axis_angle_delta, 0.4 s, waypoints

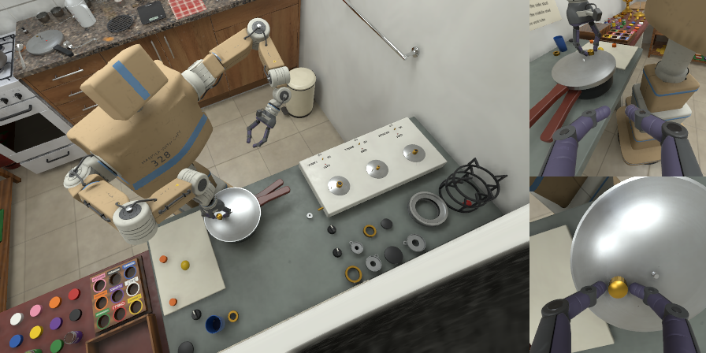R 331 -79 932, 0 0 -100, 76 64 0, 29, tips 0 -23 145, 0 22 146. L 265 252 1005, -10 -84 -53, -99 12 0, 18, tips 0 18 146, 0 -17 147. Base. Camera 772 -217 1970, -33 33 -88, 81 59 -8

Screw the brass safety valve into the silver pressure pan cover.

right position: 0.0 0.0 0.0; rotation: 0.00 0.00 1.00 21.5; gripper: 3.0; thumb: 0.0 -0.1 0.0; index: 0.0 0.0 0.1
left position: 0.0 0.0 0.0; gripper: 1.8; thumb: 0.0 0.0 0.0; index: 0.0 0.0 0.0
base: 0.0 0.0 0.0
